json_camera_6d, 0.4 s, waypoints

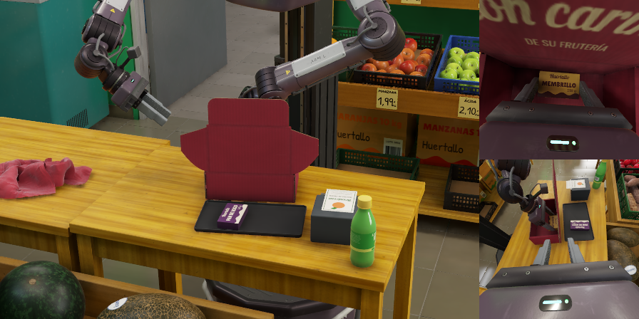R -179 -101 1870, 77 61 18, -13 43 -89, 34. L 30 61 1958, -4 99 -10, -99 -3 13, 80. Camera 909, -2 -91 -42
{"right": {"position": [-0.179, -0.101, 1.870], "rotation": [0.620, -0.669, -0.409, -0.129, 0.428, -0.895], "gripper": 0.034}, "left": {"position": [0.030, 0.061, 1.958], "rotation": [-0.126, -0.107, -0.986, -0.991, -0.031, 0.130], "gripper": 0.080}}

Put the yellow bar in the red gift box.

{"right": {"position": [-0.179, -0.101, 1.870], "rotation": [0.620, -0.669, -0.409, -0.129, 0.428, -0.895], "gripper": 0.034}, "left": {"position": [0.030, 0.063, 1.960], "rotation": [-0.126, -0.107, -0.986, -0.991, -0.032, 0.130], "gripper": 0.103}}
